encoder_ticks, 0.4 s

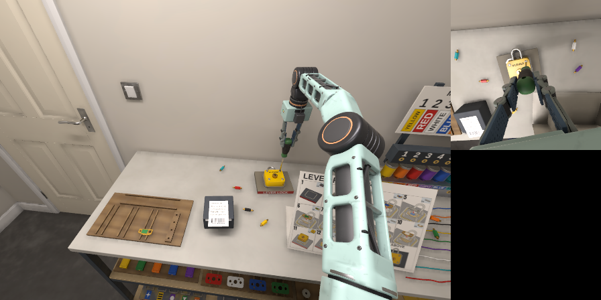R joints 14 66 40 36 -36 83 -3, 728 -29 248, 5 0 -100, 20 -98 1, 31. Torso joints 446. Base. Camera 4 146 773, 77 10 -63, 13 -99 0
2208,2795,2508,2455,1633,2994,2013,31,446,0,0,2048

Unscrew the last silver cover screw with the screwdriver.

2225,2815,2592,2452,1550,3013,1455,0,446,0,0,2048
